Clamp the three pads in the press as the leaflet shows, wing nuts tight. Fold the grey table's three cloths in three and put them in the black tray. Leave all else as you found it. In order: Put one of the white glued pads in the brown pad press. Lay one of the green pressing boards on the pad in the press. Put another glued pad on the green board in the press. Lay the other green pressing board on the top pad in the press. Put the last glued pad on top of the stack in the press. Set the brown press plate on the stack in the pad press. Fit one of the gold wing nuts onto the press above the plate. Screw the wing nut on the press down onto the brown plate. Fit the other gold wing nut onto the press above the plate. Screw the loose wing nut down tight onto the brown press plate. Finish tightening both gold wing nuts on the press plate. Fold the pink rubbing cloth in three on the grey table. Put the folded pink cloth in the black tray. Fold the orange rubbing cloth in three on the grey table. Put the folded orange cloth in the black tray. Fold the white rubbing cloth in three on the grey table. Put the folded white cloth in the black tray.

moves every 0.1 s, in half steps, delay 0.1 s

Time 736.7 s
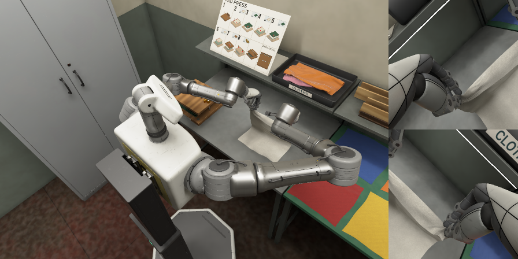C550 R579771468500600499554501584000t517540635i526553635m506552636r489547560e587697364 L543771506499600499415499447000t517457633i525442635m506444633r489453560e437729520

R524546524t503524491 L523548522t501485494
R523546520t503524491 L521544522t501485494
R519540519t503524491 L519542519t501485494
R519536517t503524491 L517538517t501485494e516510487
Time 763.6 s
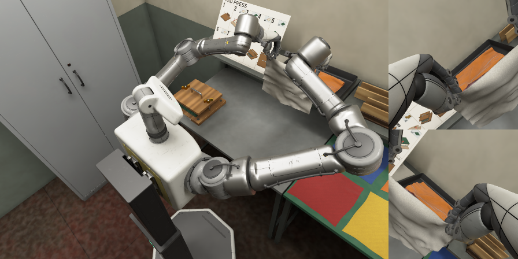C550 R592678459507599510559488580000t518545633i526559635m506557634r489547560e579649346 L558678495510599507419512443000t518453633i526440634m506443634r489454560e466676515

R515446507503500496500t501517493 L515446507503500496500t501486494
R513452508503500496500t501517493 L513452506503500494500t501486494
R511458508505500497500t501517493 L511458508503500494500t501486494
R509464506505500497500t501517493 L509464508503500496500t501486494
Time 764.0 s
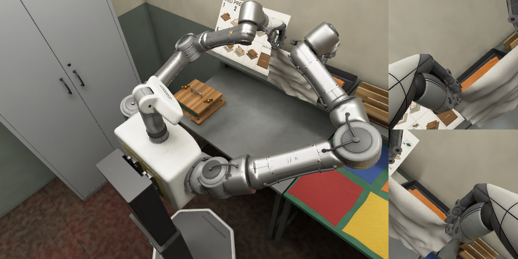C550 R596668460509599512559485579000t518545633i526559635m506557634r489547560e579647348 L562669496512599508419514443000t518453633i526440634m506443634r489454560e468670512

R508468503t501517493 L507470505503500496500t501486494
R504476503t501517493 L504476503t501486494
R500486502t501517493 L500486502t501486494
Rt501517493 Lt501486494
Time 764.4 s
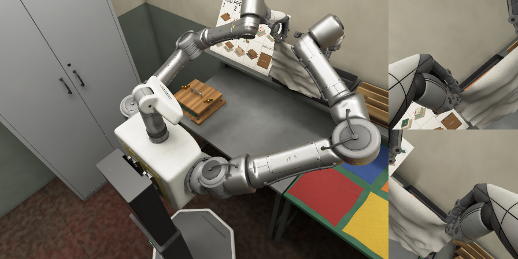C550 R598662462510599514559483579000t518545633i526559635m506557634r489547560e578645349 L564662497514599509419517443000t518453633i526440634m506443634r489454560e469666510

R496498501500500498500t501517493 Lt501486494
R496498499t501517493 Lt501486494
Rt501517493 Lt501486494
Rt501517493 Lt501486494
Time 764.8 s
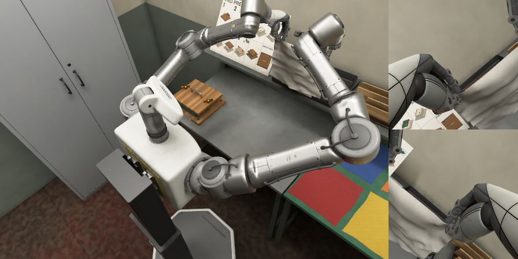C550 R598662462511598514559482579000t518545633i526559635m506557634r489547560e578645349 L564662497514599509419517443000t518453633i526440634m506443634r489454560e469666510

Rt501517493 Lt501486494
R494498501t501517493 Lt501486494
Rt501517493 Lt501486494
Rt501517493 Lt501486494
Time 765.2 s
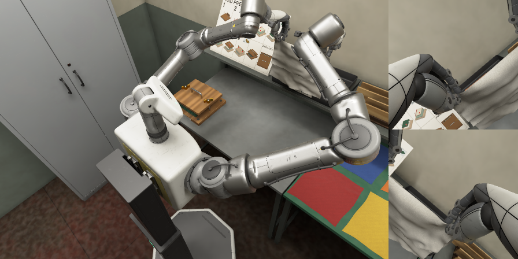C550 R598662462511598514559482579000t518545633i526559635m506557634r489547560e578645349 L564662497514599510419517443000t518453633i526440634m506443634r489454560e469666510

Rt501517493 Lt501486494
Rt501517493 Lt501486494
Rt501517493 Lt501486494
Rt501517493 Lt501486494
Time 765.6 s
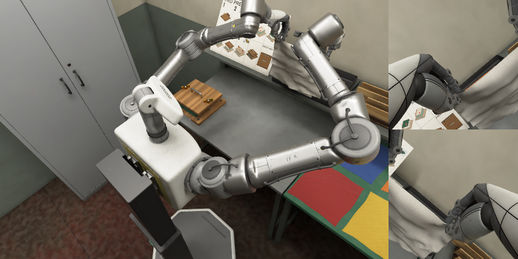C550 R598662462511598514559482579000t518545633i526559635m506557634r489547560e578645349 L564662497514599510419517443000t518453633i526440634m506443634r489454560e469666510

Rt501517493 Lt501486494
R503496507t501517493 L503498507t501486494
R512496514t501517493 L512496514500500498500t501486494
R523498522502500498500t501517493 L523496520t501486494
R528498527t501517493e501502529 L530496525503500496500t501486494
R533496530505500497500t501517493 L533498530t501486494
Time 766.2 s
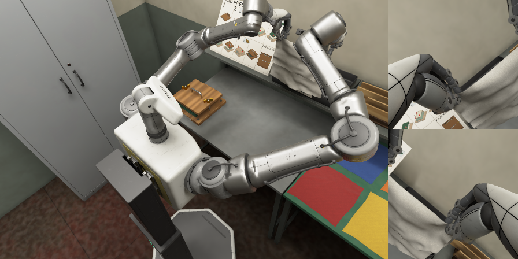C550 R602662465511598515559482579000t518545633i526559635m506557634r489547560e578646353 L568662500514598510419517443000t518453633i526440634m506443634r489454560e471666508

R535494532505500497500t501517493 L535496534505500495500t501486494
R537498535505500497500t501517493 L534498536t501486494
R536498537505500495500t501517493 L534500536503500494500t501486494
R534504536505502495500t501517493 L534504536503498492500t501486494e512500488
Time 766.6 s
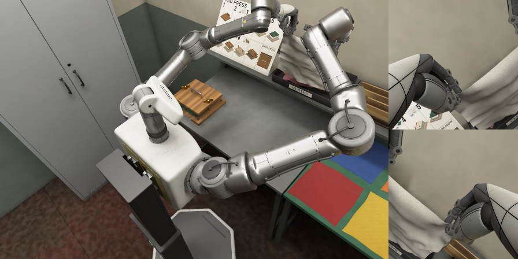C550 R610661472512598517558479579000t518545633i526559635m506557634r489547560e579647360 L576662508516598512420520444000t518453633i526440634m506443634r489454560e474665505

R532510536505502495500t501517493 L534510536503498492500t501486494
R533520534505500495500t501517493 L531520536505500493500t501486494
R531526534505500495500t501517493 L529528533t501486494
R529532531507500497500t501517493 L529534533505500495500t501486494
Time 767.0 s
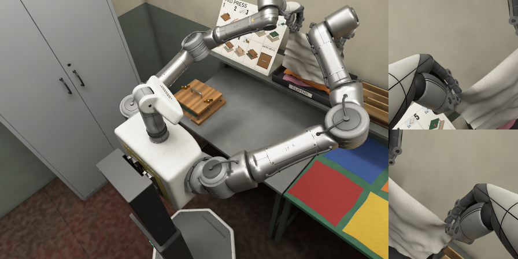C550 R618665480515597520558475578000t518545633i526559635m506557634r489547560e579651367 L584665515520597514421524444000t518453633i526440634m506443634r489454560e477666504

R526536529507500497500t501517493e504524525 L527536531503500492500t501486494
R524538526505500495500t501517493 L524540526503500492500t501486494
R524538526505500495500t501517493 L522540526503500494500t501486494
R524538526505500497500t501517493 L522538528505500495500t501486494
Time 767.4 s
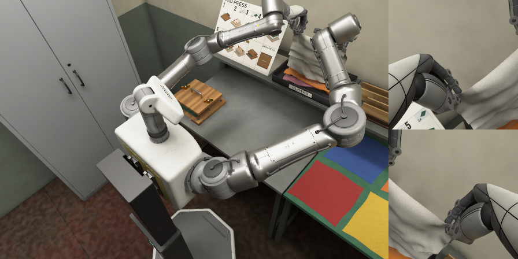C550 R624671485517596522557472577000t518545633i526559635m506557634r489547560e580654370 L590672521523596516422528445000t518453633i526440634m506443634r489454560e478670503

R524538526505500497500t501517493 L524540526503500494500t501486494
R524540526505500495500t501517493 L524540524503500494500t501486494
R522540526507500495500t501517493 L522540526503500494500t501486494
R522540526507500495500t501517493 L522542526505500493500t501486494
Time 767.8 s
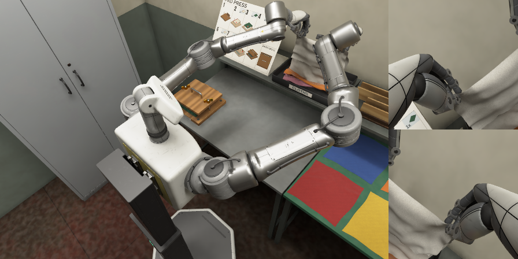C550 R630680491519595525557469576000t518545633i526559635m506557634r489547560e581660375 L596680527525595518422531445000t518453633i526440634m506443634r489454560e481675502

R522538526507500495500t501517493 L520542526505500493500t501486494
R520538524507500495500t501517493 L518538523505500493500t501486494
R519538521507500495500t501517493 L519536521503500492500t501486494
R517536519505500495500t501517493 L517534519503500492500t501486494
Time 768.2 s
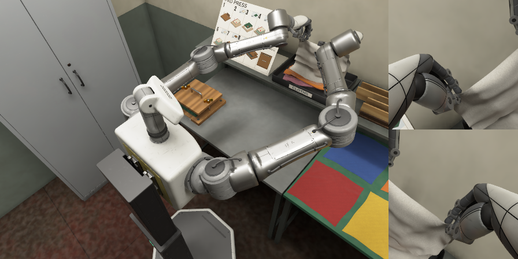C550 R636690497522593530556463575000t518545633i526559635m506557634r489547560e582668380 L602690533530593521424536446000t518453633i526440634m506443634r489454560e483682499

R515530517505502495500t501517493e497524532 L515530519505500495500t501486494
R511526516t501517493 L511528516505500495500t501486494
R510520514505500497500t501517493 L508524513t501486494
R508518512t501517493 L504520511501500496500t501486494
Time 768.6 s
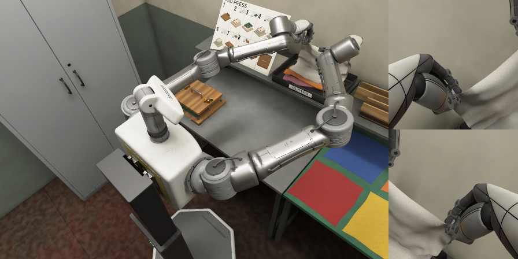C550 R640696501524592532555460573000t518545633i526559635m506557634r489547560e581672384 L607696537533592523425540447000t518453633i526440634m506443634r489454560e486685497

R505516509503500496500t501517493 L505514507501500496500t501486494
R501508504t501517493 L499508504t501486494
R498500502502500498500t501517493 L496502501t501486494
R494496499t501517493 Lt501486494
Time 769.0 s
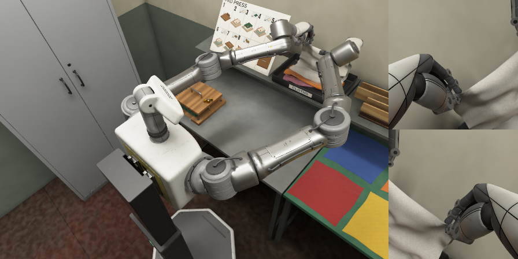C550 R642699503525591534554458573000t518545633i526559635m506557634r489547560e581674385 L609699538534591523426541448000t518453633i526440634m506443634r489454560e487686496

Rt501517493 Lt501486494
Rt501517493 Lt501486494
R496498499t501517493 Lt501486494
Rt501517493 Lt501486494
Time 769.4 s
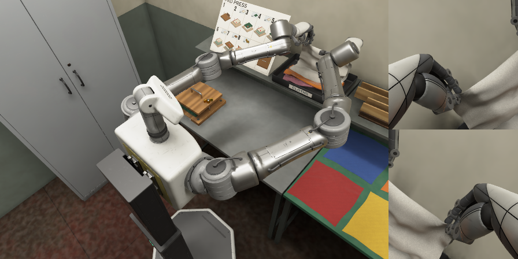C550 R642699503526590534554457572000t518545633i526559635m506557634r489547560e581675385 L608699539534591524426542448000t518453633i526440634m506443634r489454560e487686495

Rt501517493 L492498497t501486494
Rt501517493 Lt501486494
Rt501517493 L490498498t501486494
Rt501517493 Lt501486494
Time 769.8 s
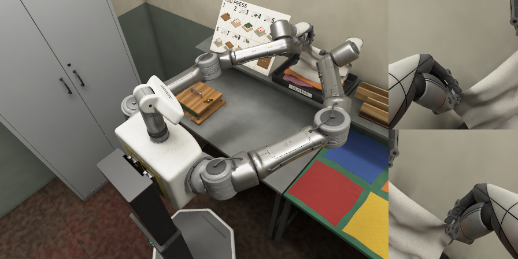C550 R642699503525590534554457572000t518545633i526559635m506557634r489547560e581675385 L608699538534591524426542448000t518453633i526440634m506443634r489454560e486687496

Rt501517493 Lt501486494
Rt501517493 Lt501486494
R494496497t501517493 L494496497t501486494
R491488494498500502500t501517493 L489488494t501486494
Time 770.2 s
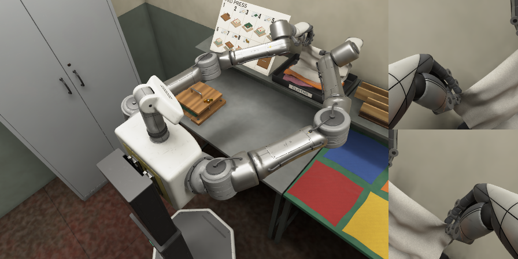C550 R642699503525590534554457572000t518545633i526559635m506557634r489547560e581675385 L608699538534591524426542448000t518453633i526440634m506443634r489454560e486687496

R486478489t501517493 L484478489500500502500t501486494
R482468487498500502500t501517493 L480470486t501486494e498482502
R478464484498500502500t501517493 L479464482497500504500t501486494e498472502
R477460482495500503500t501517493 L477460482497500504500t501486494e500476500
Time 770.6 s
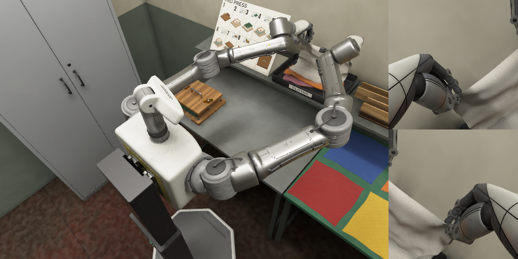C550 R640694501524591533555459573000t518545633i526559635m506557634r489547560e582671382 L605694536533592523425540447000t518453633i526440634m506443634r489454560e484684499

R475454480495500503500t501517493 L475456480495500505500t501486494e498476498
R473456479495500503500t501517493 L473456477495500505500t501486494e500472498
R473454479493500503500t501517493 L473450479497500506500t501486494
R475452480493500505500t501517493 L473452479497500506500t501486494
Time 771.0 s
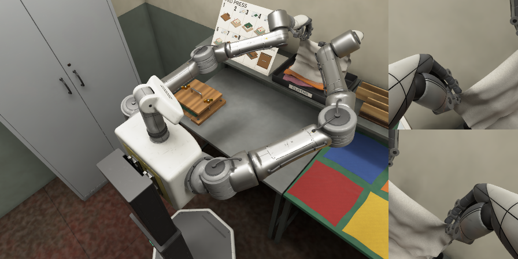C550 R635685496522593530556463574000t518545633i526559635m506557634r489547560e581665379 L601685532530593521424537446000t518453633i526440634m506443634r489454560e482678500

R473450479493500505500t501517493 L473452477495500505500t501486494
R473452477495500505500t501517493 L473454479495500505500t501486494
R471454477495500503500t501517493e492468497 L471456477495500505500t501486494
R469456477493500503500t501517493 L472456475497500506500t501486494
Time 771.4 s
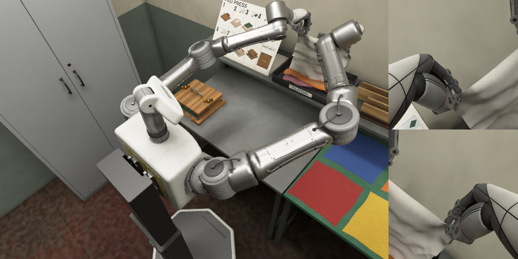C550 R630676492519595526557467576000t518545633i526559635m506557634r489547560e580658376 L596676527527595518423532445000t518453633i526440634m506443634r489454560e481673501

R468458474493500505500t501517493 L468458472497500508500t501486494
R468462472493500505500t501517493 L466462472495500507500t501486494
R466466472495500505500t501517493 L467466470495500505500t501486494
R466476472495500503500t501517493 L468476472497500506500t501486494
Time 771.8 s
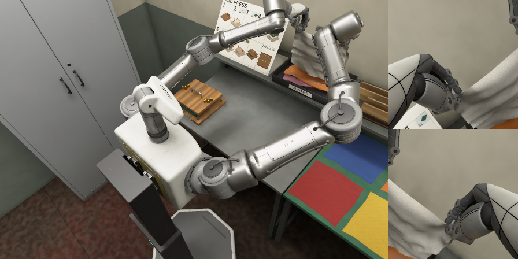C550 R624668486516596522558472577000t518545633i526559635m506557634r489547560e579653372 L590669521523596516422528444000t518453633i526440634m506443634r489454560e479668502

R468484472496500501500t501517493 L468486474497500506500t501486494
R470492475496500501500t501517493 L470492475t501486494
R473494477t501517493 L471496477498500502500t501486494
R473496479498498502500t501517493 L473498479t501486494
